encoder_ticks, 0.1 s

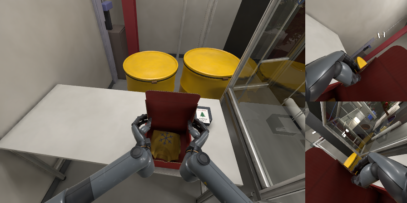R joints -5 32 -39 122 122 62 -11, 526 -133 241, 92 38 -9, 38 -92 -6, 8, tips 17 36 123, 25 60 126, 6 62 126, -13 57 121. L joints 0 28 -46 119 119 66 -11, 522 81 238, 91 -40 -9, -40 -91 7, 8, tips 18 -38 123, 25 -61 125, 6 -63 125, -14 -58 122. Torso joints 813. Base. Head 7 46. Camera 127 9 769, 69 8 -72, 12 -99 0
1995,2414,1602,3431,3433,2753,1925,8,17,36,123,25,60,126,6,62,126,-13,57,121,2045,2362,1528,3397,3407,2802,1925,8,18,-38,123,25,-61,125,6,-63,125,-14,-58,122,813,0,0,2048,2126,2569

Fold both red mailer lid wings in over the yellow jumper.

1995,2419,1596,3429,3446,2735,1926,0,20,47,120,24,50,122,6,49,121,-13,56,121,2044,2368,1525,3397,3421,2786,1925,0,21,-48,120,24,-50,122,6,-53,121,-14,-57,122,812,0,0,2048,2125,2570
